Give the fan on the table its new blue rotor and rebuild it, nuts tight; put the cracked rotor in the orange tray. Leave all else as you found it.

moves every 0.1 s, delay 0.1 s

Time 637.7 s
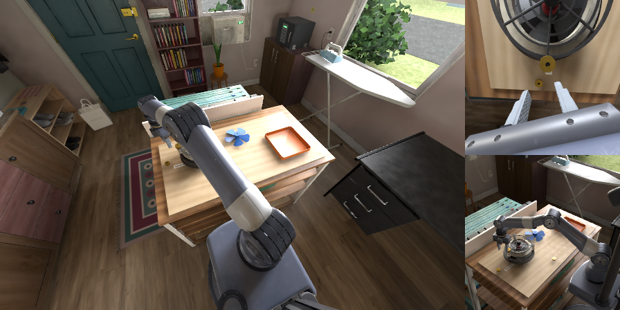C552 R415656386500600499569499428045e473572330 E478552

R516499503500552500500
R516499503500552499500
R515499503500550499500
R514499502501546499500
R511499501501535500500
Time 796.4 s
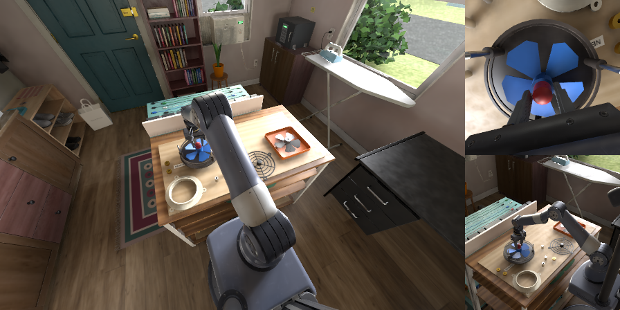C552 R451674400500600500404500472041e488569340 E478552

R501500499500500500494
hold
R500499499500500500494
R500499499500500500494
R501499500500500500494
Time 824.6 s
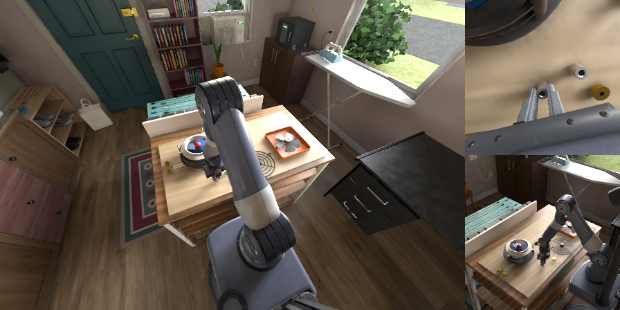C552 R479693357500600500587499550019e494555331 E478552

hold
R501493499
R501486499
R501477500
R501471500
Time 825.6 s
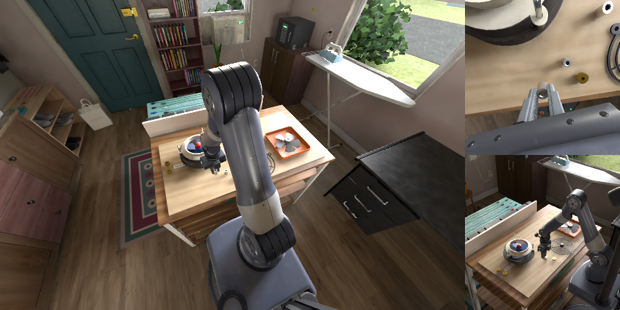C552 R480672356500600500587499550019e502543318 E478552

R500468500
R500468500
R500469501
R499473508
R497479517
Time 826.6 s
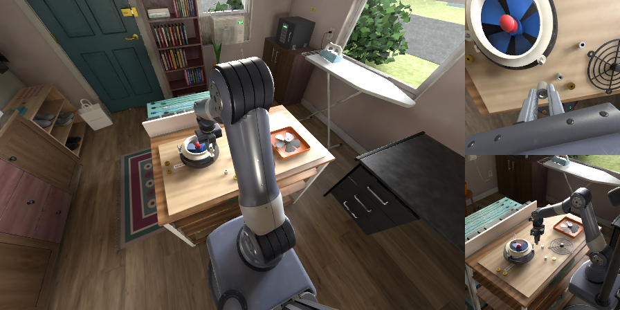C552 R475650374500600500588500547019e506540315 E478552

R496499519
R499499509
R500499502
hold
hold
hold
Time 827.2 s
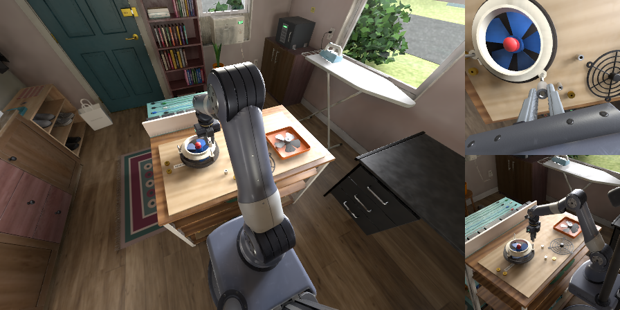C552 R472650384500600501589500545019e504544321 E478552

hold
R501502499
R501505499
R501508499
R501510499
R501512499
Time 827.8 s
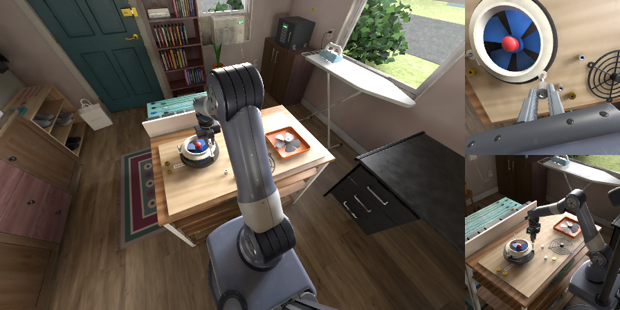C552 R472653384500600501589500545019e503545322 E478552

R501512499
R501512499
R501512499
R501511500
R501511500
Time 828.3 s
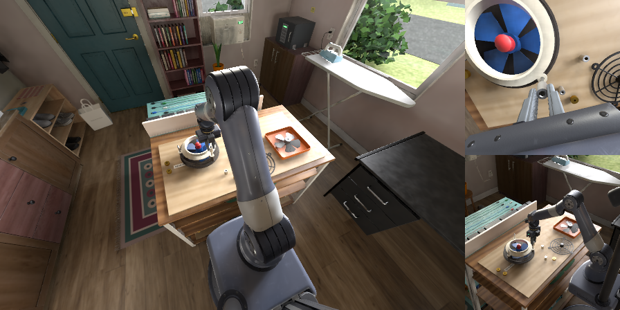C552 R472660383500600501589500545019e502547325 E478552

R501512499
R501512499
R501512499
R501511499
R501509499
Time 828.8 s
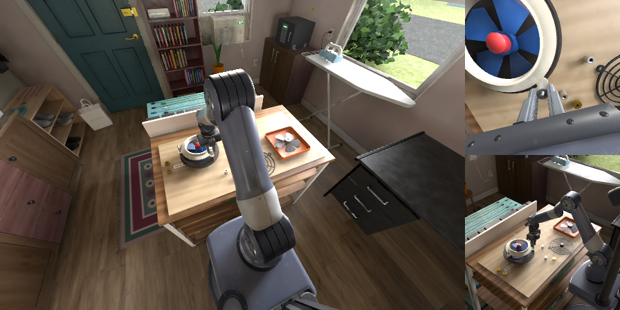C552 R472667383500600501589500545019e501550328 E478552

R501506499
hold
R501501499
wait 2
R501501499500501500516
hold
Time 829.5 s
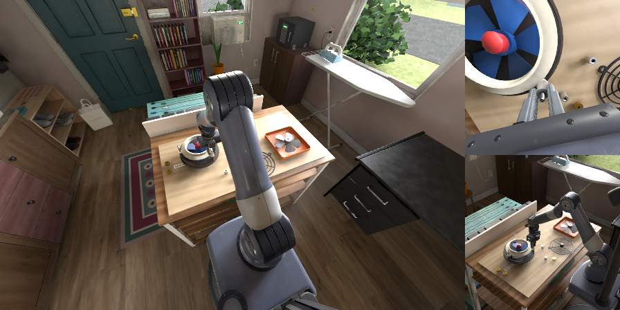C552 R472669384500600501589500545019e500551329 E478552

hold
hold
R501494500
R501485500
R503476501
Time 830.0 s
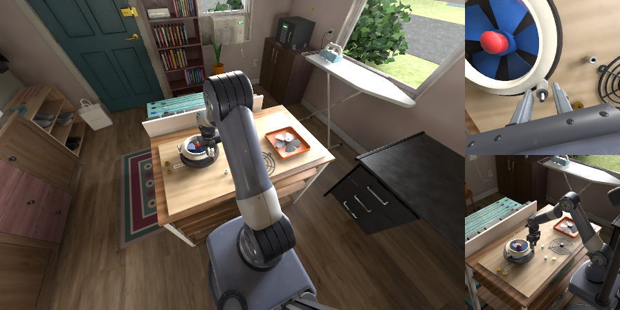C552 R472669383500600501590500544035e500551329 E478552

R508470503500501500500
R518473508500504500500
R532482514500508500500
R542492520500511500500
R547497522500512500500
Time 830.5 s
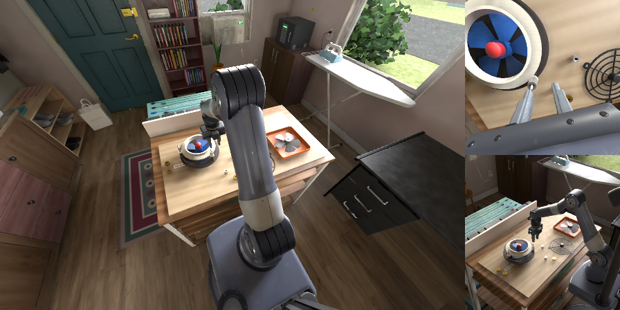C552 R480656387500600501592500539035e506546326 E478552

R546503521500511500500
R539508518500510500500
R527517512500507500500
R514528506
R505536502500501499500
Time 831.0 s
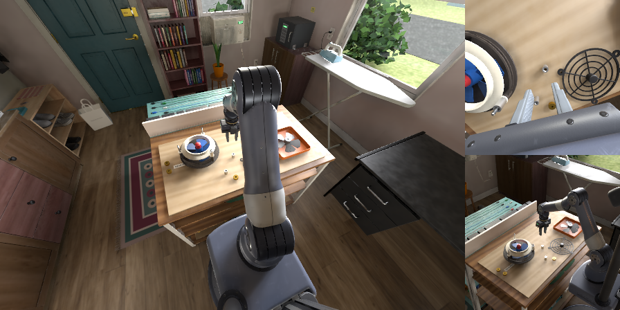C552 R501660398500600500598500521035e515550332 E478552

R501538500
R500538500
R501537499
R501530499
R500521499
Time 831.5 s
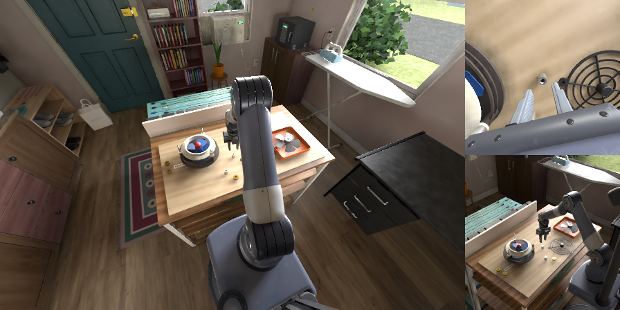C552 R502680399500600500598500520035e514560342 E478552

R500510500
hold
hold
hold
R500503499
R500507499
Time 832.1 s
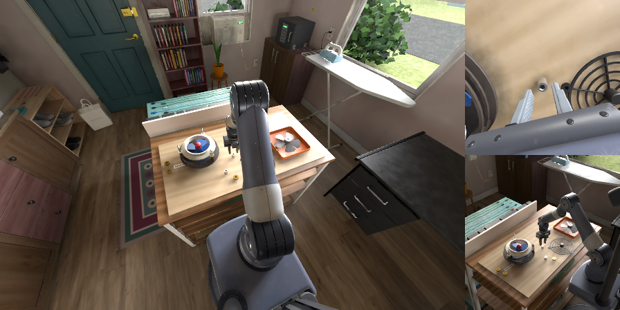C552 R502686399500600500598500520035e513563345 E478552

R501511499
R501513499
R501511499
R500508499
hold
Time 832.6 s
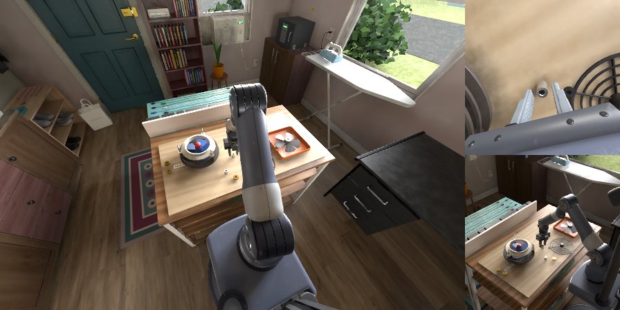C552 R502692399500600500598500520035e513567348 E478552

hold
R501499499501500501496
hold
R501499499500500500496
R500499500500500500496
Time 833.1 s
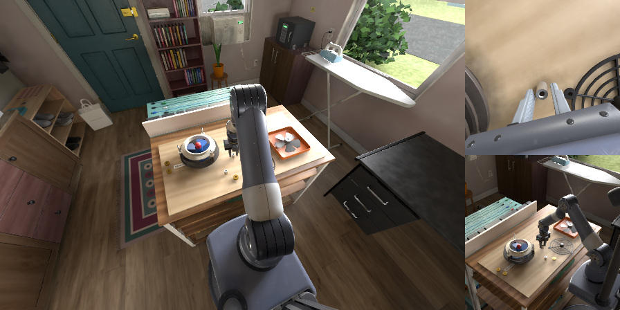C552 R502693399500600501598500520031e513567348 E478552

R500499500500500500496
R500499499500500500496
R501499499500500500496
R501499499500500500496
R501499499500500500496
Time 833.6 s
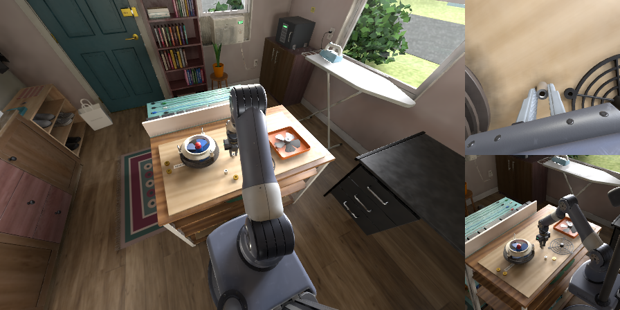C552 R502693399500600500598500520021e513567348 E478552

hold
R500500499500500500496
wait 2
R500493500
R500485500
R501476499
R501469499
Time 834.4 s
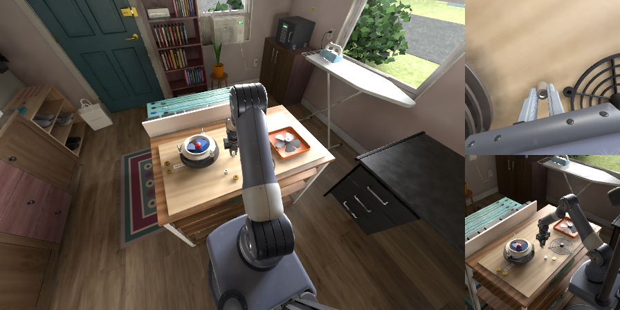C552 R502690399500600500598500520019e513566347 E478552

R500466499
R500466499
R501467499
R501466499
R500467499
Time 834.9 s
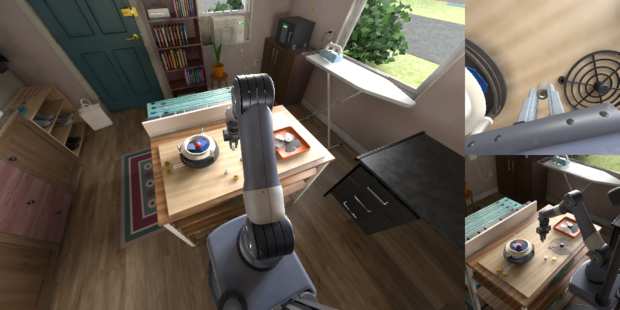C552 R502673399500600500598500520019e515556339 E478552

R500466500
R500466500
R498469501
R489475505500499500500
R479482512500497500500
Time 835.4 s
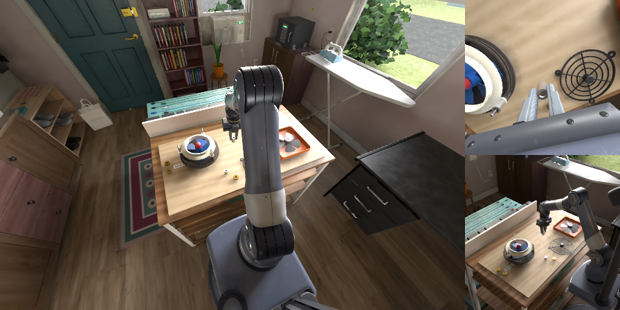C552 R502655399500600500598500520019e516548331 E478552

R467490519500495500500
R460497524500493500500
R455500526500493500500
R455500526500493501500
R455499526501493501500
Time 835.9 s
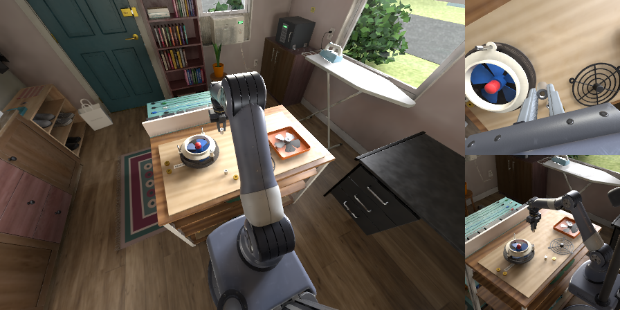C552 R483650410501600500596499529019e507556337 E478552

R455499526501493501500
R456499526500493500500
R461500523500494500500
R470499517501496501500
R482498510501497501500
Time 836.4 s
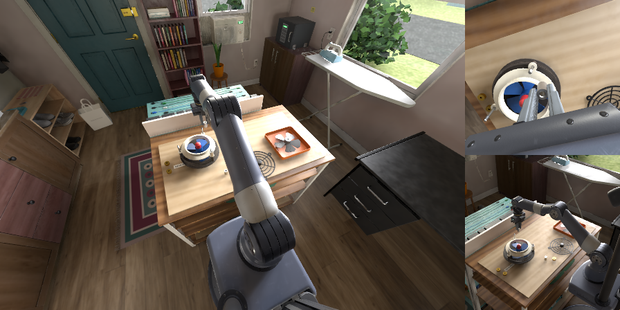C552 R459651423501600499591500541019e494577348 E478552

R493498505
hold
hold
hold
R501501499
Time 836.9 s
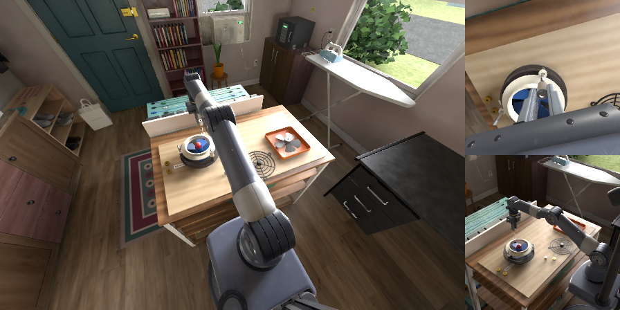C552 R454651426500600500590500544019e491585350 E478552

R501504500
R501508500
R501510499
R501511499
R500511499
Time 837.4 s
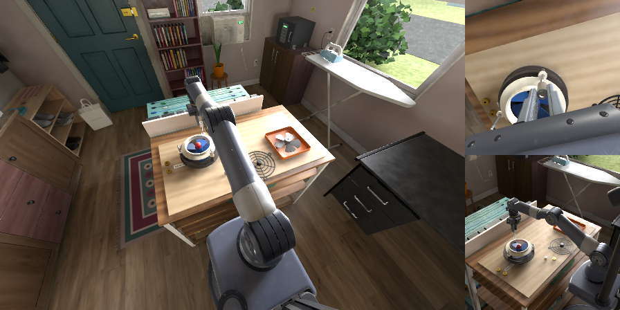C552 R454655426500600500590500544019e491586351 E478552

R501512499
R501512499
R501512499
R501512499
R501511499
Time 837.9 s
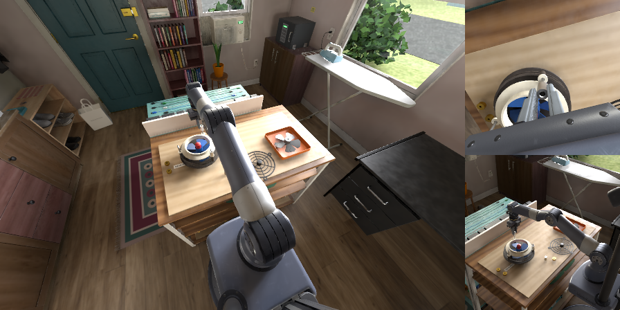C552 R454662426500600500590500544019e491588351 E478552

R501511499
R501511500
R501511500
R501509499
R501506499
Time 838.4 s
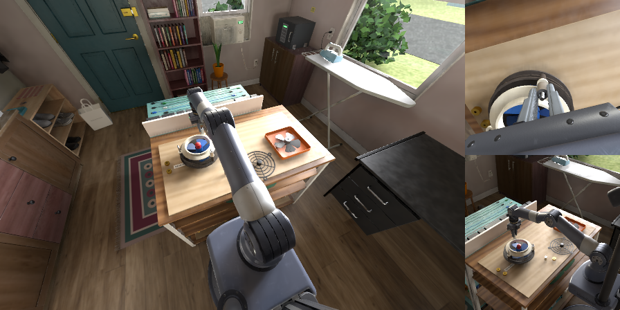C552 R454668426500600500590500544019e490590352 E478552

hold
hold
R501501499500500500516
hold
hold
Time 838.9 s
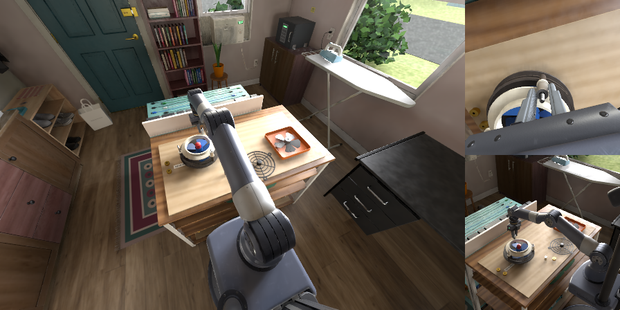C552 R454670426500600500590500544028e490591352 E478552

hold
R500497500
R500489500
R501480498
R504472494
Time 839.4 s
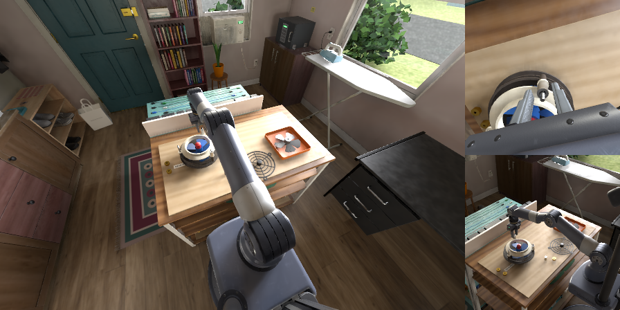C552 R454667426500600500590500544035e490591352 E478552

R508470488500501500500
R516476477
R523487465500502500500
R528494457500502500500
R529498454500502500500
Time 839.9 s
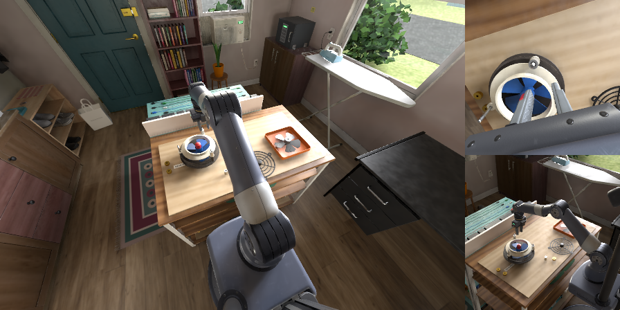C552 R461656415500600501591500541035e495571344 E478552

R529500453500502500500
R530500453499502500500
R530499453499502500500
R530500453499502499500
R530500453499502499500
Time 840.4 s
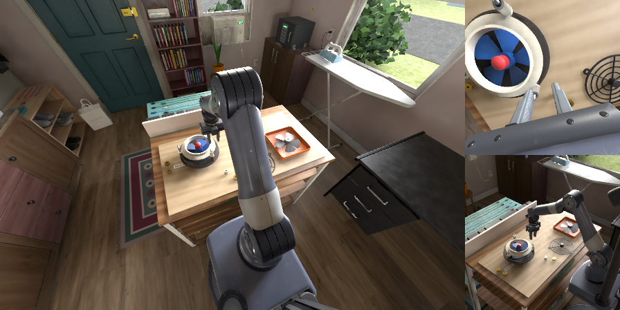C552 R478656390499600501592500538035e504549328 E478552

R529500454500502500500
R526505459500502500500
R520513469
R512524481
R505532492
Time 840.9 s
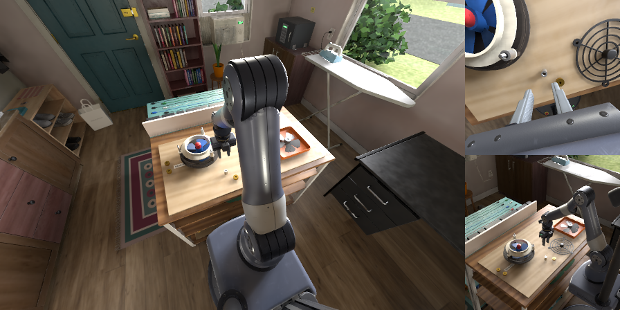C552 R490659371500600501594500535035e512539316 E478552

R502538497
R501538499
R501538500500501500500
R501535500
R501526500
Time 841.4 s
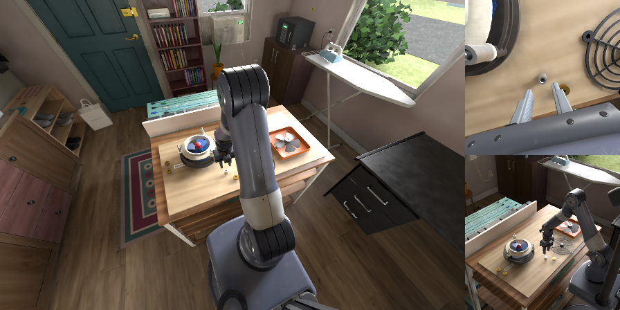C552 R492680368500600500594500535035e508547328 E478552

R500516499
R500506499
hold
R501499500
hold
R501500500
R500503500
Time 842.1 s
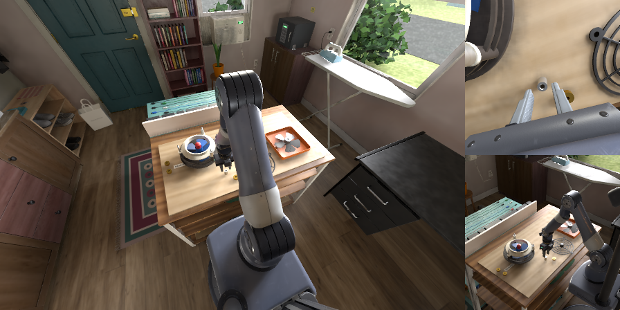C552 R492686368500600501594500535035e506552333 E478552

R500507500
R501511499
R501513499
R501511500
R500508500
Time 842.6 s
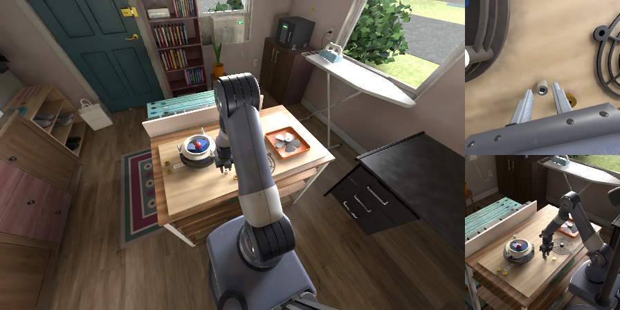C552 R492691368500600501594500535035e505555336 E478552

hold
R501500499
R501499499500500500496
hold
R500500500500500500496
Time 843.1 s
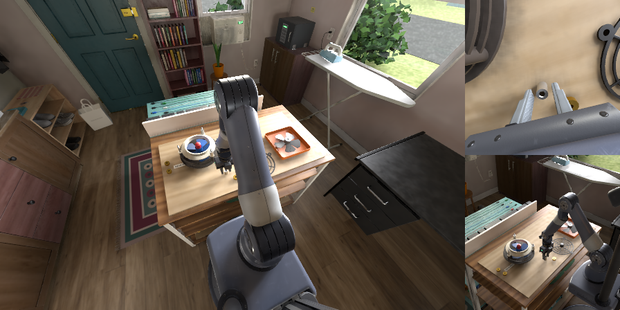C552 R492693368500600501594500535031e504557337 E478552

hold
R501499499500500500496
R501499499
R501499499500500500496
hold
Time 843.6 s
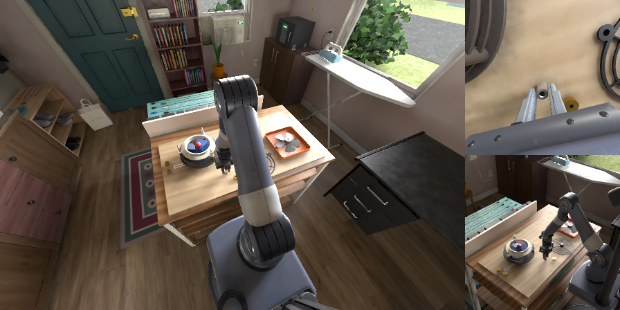C552 R492693368500600501594500535023e504557337 E478552

R500500499500500500496
hold
hold
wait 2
R501493500
R501485500
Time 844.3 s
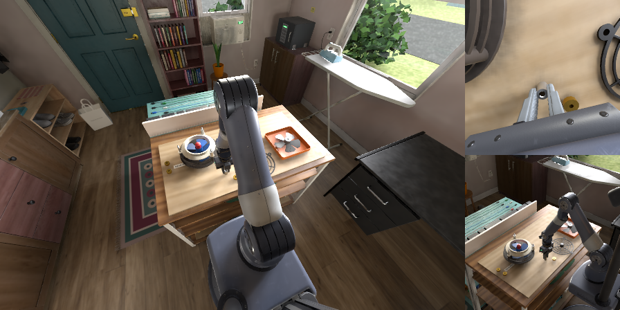C552 R492693368500600501594500535019e504557337 E478552

R501476499
R500469499
R500466500
R501466500
R501466500
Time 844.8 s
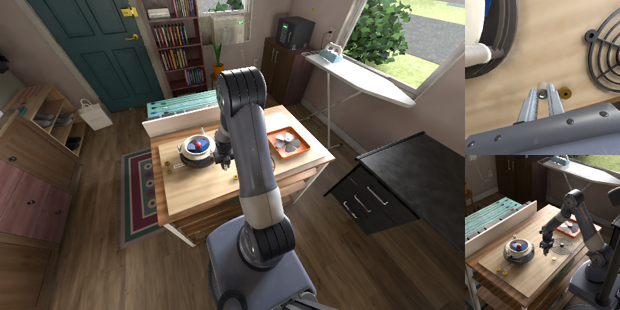C552 R492680368500600501594500535019e507548329 E478552

R500467499
R500467499
R500467500
R500467500
R497469501500499500500
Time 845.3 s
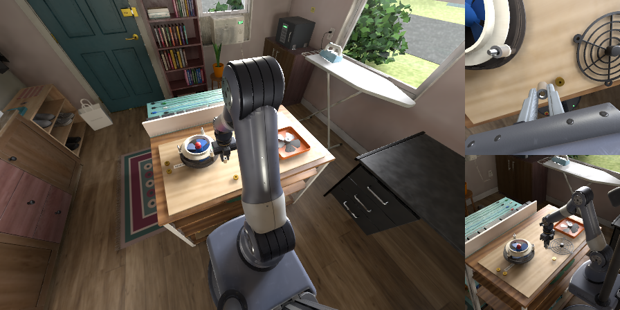C552 R492664368500600501594500535019e511539317 E478552

R487476504500497500500
R476483508500496500500
R463491512500494500500
R453497515500493500500
R448500517500492501500
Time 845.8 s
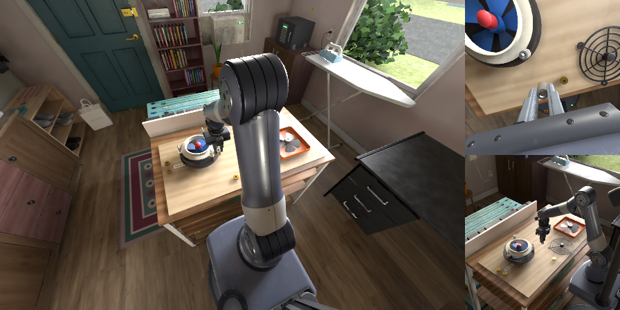C552 R482650372500600501591499540019e509538313 E478552

R449500517500492501500
R451500516500492501500
R450500517500491501500
R449500517500491501500
R450499516500492500500
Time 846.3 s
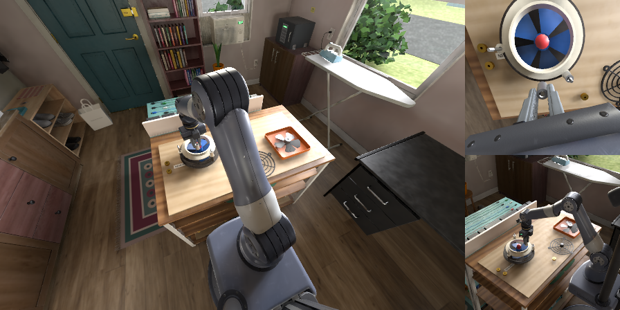C552 R453650381500600500584500554019e495548322 E478552

R451499516501492500500
R456499515501493501500
R468499511500495501500
R479499507500497501500
R491499502
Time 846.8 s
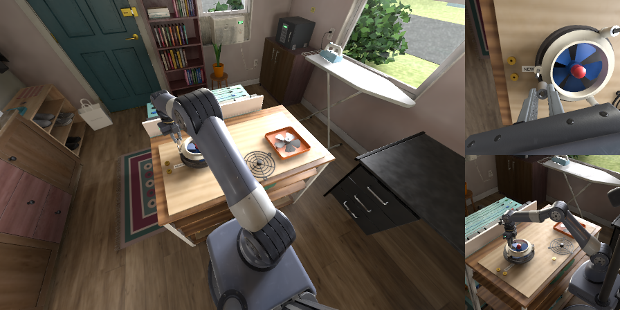C552 R429650388500600500576500565019e481562329 E478552

hold
hold
hold
R501502500500499500500
R501504500
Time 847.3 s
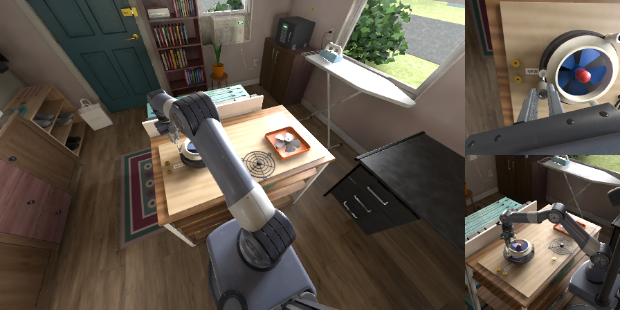C552 R426651389499600500575500566019e480564329 E478552

R502508500
R502510499
R502512499
R501511500
R501511500
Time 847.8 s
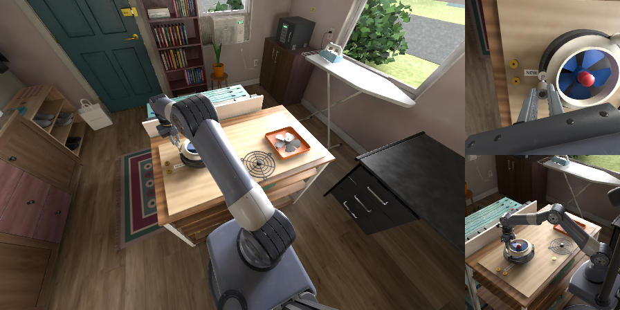C552 R426656389500600500575500566019e479566330 E478552

R501512499
R501512499
R501511499
R502511499
R502511499
